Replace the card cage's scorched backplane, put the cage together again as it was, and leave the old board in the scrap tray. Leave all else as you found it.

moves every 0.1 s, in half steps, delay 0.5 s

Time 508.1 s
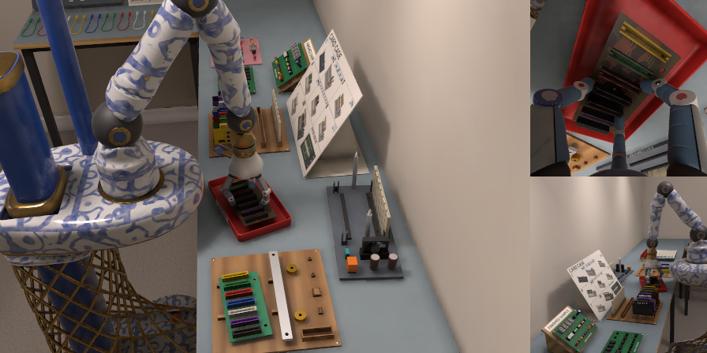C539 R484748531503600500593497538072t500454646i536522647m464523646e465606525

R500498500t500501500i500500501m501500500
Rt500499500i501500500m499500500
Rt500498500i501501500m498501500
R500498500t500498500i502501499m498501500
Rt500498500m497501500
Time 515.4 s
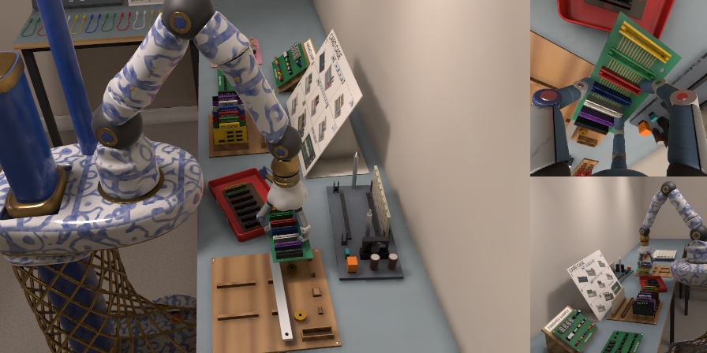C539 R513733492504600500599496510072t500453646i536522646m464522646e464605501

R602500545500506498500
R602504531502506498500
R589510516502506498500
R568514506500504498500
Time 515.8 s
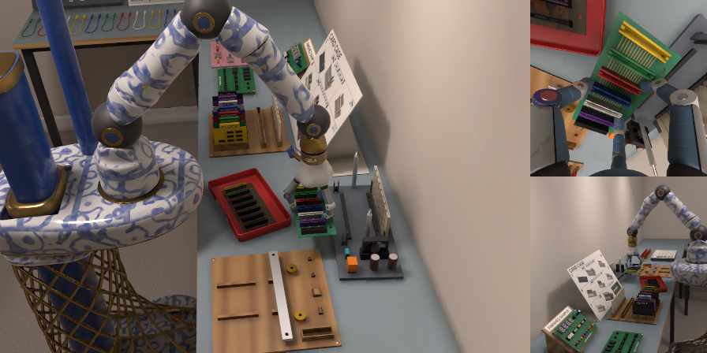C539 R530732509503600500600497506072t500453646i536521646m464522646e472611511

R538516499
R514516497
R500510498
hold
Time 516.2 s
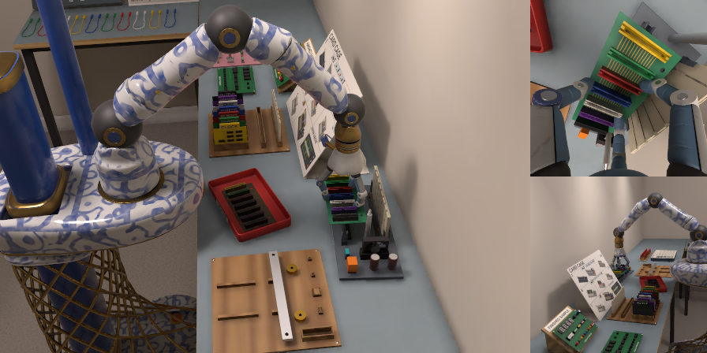C539 R550733516503600500600497501072t500453646i536521646m464522646e482623515

Ri490490497
hold
R500500498
R502502498
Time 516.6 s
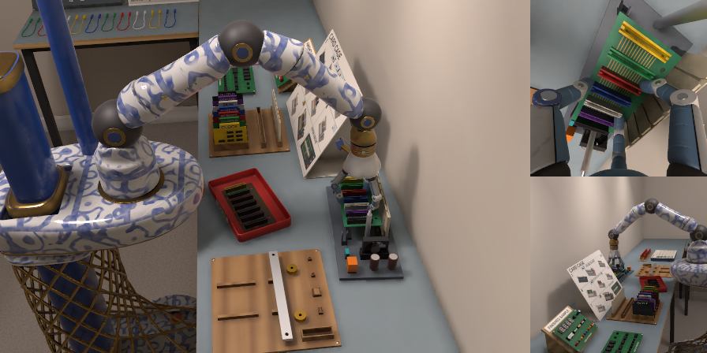C539 R555736516503600500600497501072t500453646i536521646m464522646e486628515

R506506499500502502500
R506508499
R506510499
R504508498
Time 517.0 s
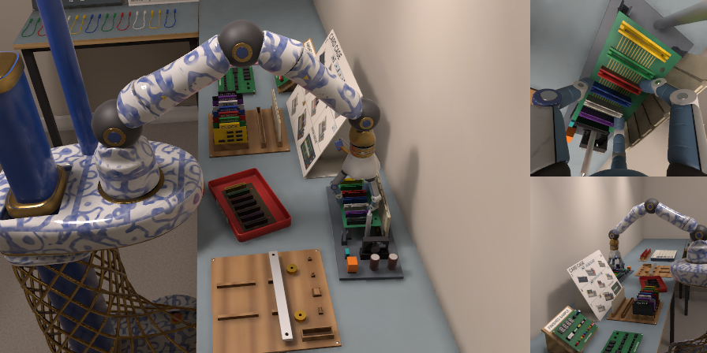C539 R555736516504600500600496501072t500452647i537521646m464522646e486628515

R502510500
R502512500
R502510500
R500510500t500512498i489492498m509492499
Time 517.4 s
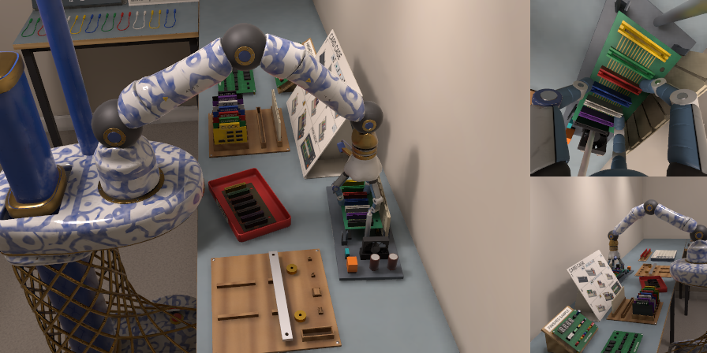C539 R556738516503600500600497500072t500452647i537521646m464522646e487630515

R500510500
R500510500
R502510500500500502500
R500510500
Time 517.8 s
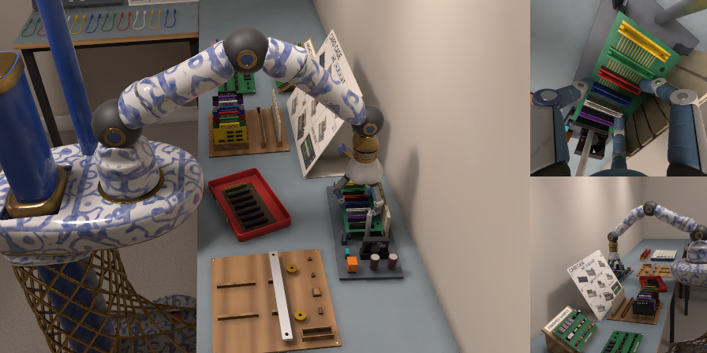C539 R557740516502600500600498500072t500452647i537521646m464522646e488632515

R500510500
R500510500
R500510500
R500510500
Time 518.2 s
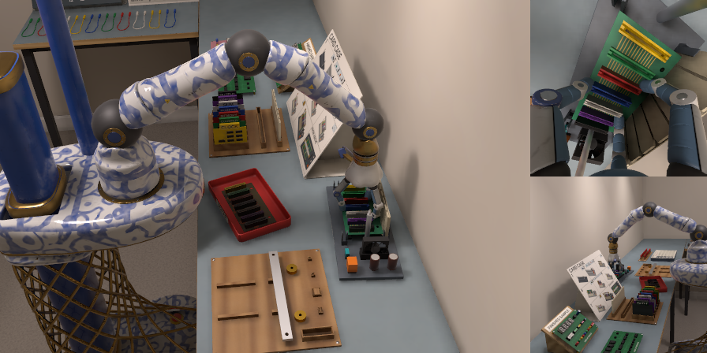C539 R557743516502600500600498500072t500453646i537521646m464522647e489634515

R500506500
hold
hold
hold
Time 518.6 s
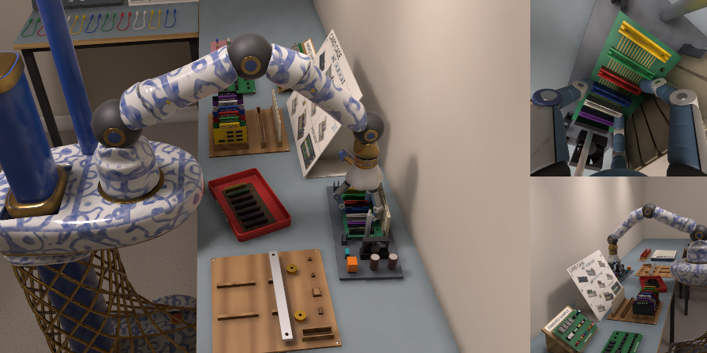C539 R557745516502600500600498500072t500452646i537521646m464522647e490636515

hold
R500502498
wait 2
Rt500509498i492493498m506494498
R498500500t500503500i497498500m502498500
Rt500499500i501500500m499500500
Rt500499500i501501500m499501500
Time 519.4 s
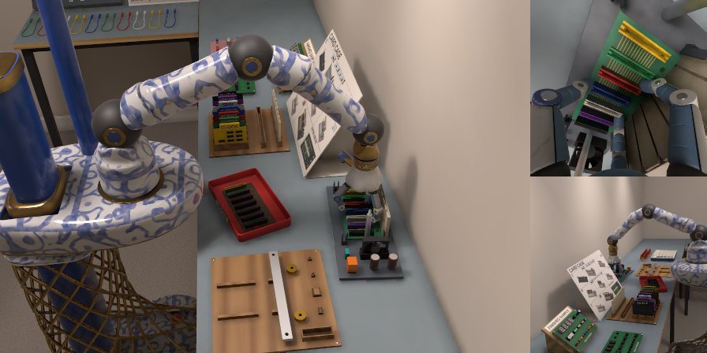C539 R557746516502600500600498500072t500452646i537521646m464522647e490636515

Rt500498500i502501500m498501500
Rt500498500i502501500m497501500
Rt500495500i507503500m493503500
Rt500494500i511506500m488506500
Rt500497500i511506500m487506500
Ri509505499m489504499
Rt500501500i504502500m493502499
Ri499499500m500499500
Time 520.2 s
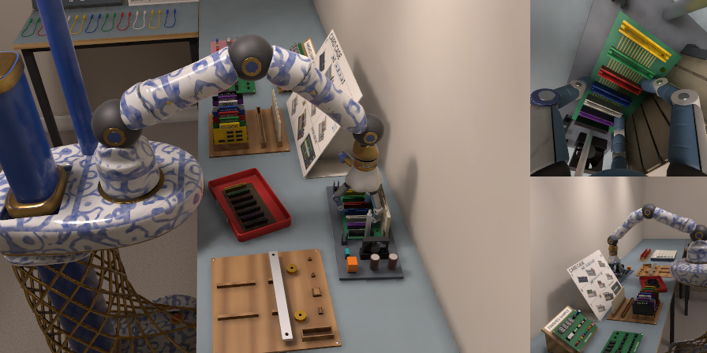C539 R557746516502600500600498500079t500448646i540523646m462524646e490636515

R500498500i497498500m504498500
R498482500i497498500
R496464500i498499500
R488452499
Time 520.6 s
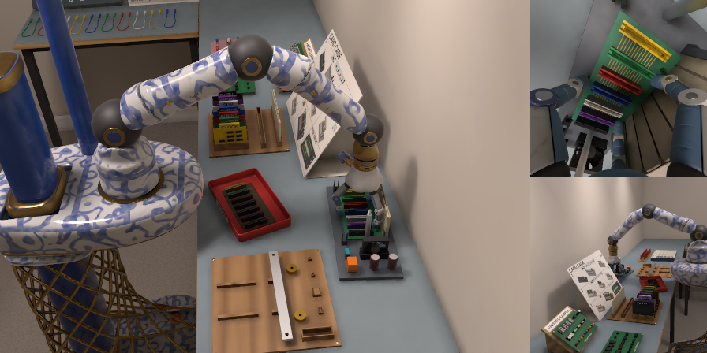C539 R557746516502600500600498500100t500445646i551529646m448529646e490636515

R480446500t500499500i498499500m502499500
R471450505t500505500i493496500m507496500
R463460513500498500500t500510500i489494500m511494500
R447468529t500511500i489494500m511494500
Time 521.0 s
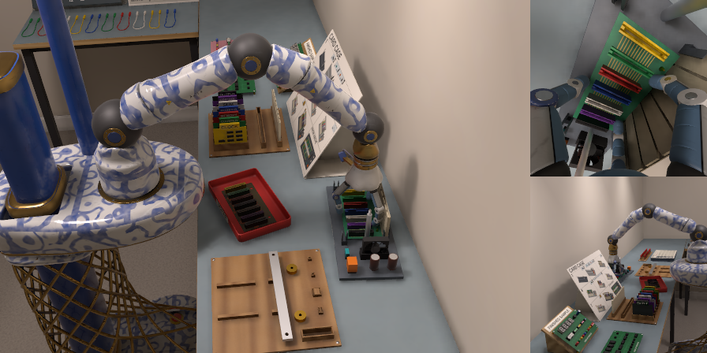C539 R556743516502600500600498500094t500446646i548528646m452528646e489634515

R432470546500498502500t500511500i490494500m511494500
R424472563500498502500t500512500i490494500m510494500
R425476574t500512500i490494500m510494500
R430480582500498502500t500512500i490494500m510494500
